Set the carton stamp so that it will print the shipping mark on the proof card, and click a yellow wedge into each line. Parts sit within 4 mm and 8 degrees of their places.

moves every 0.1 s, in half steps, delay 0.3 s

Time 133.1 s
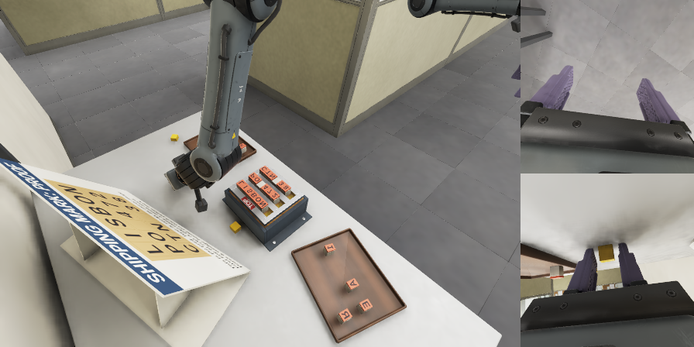C548 R439638372455570555423500436033e493518352 L666590402500600500549500587094e627557480

R499492496470498477500
R503496497460500466500
R505498497457502462500
R505498495455502461500
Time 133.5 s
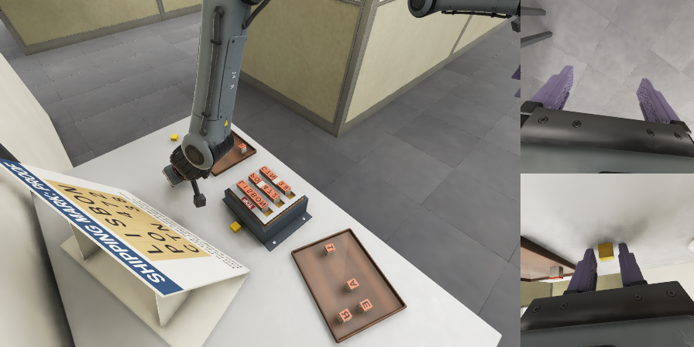C548 R439638371460579547424500435033e492513351 L666590402500600500549500587094e627557480

R505498495457500464500
R505498497460500466500
R503504497473500475500
R500508500485500486500
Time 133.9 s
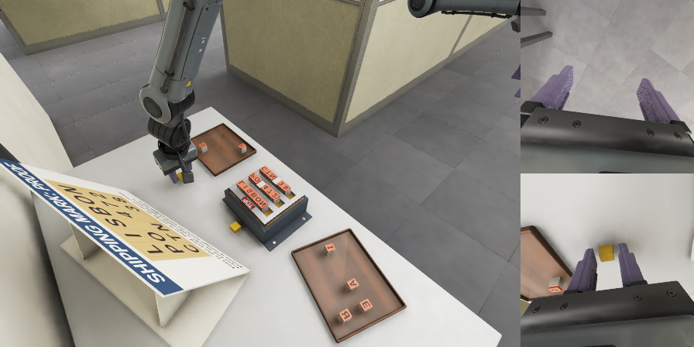C548 R440637371485597518423500436033e490504351 L666590402500600500549500587094e627557480

hold
hold
hold
hold
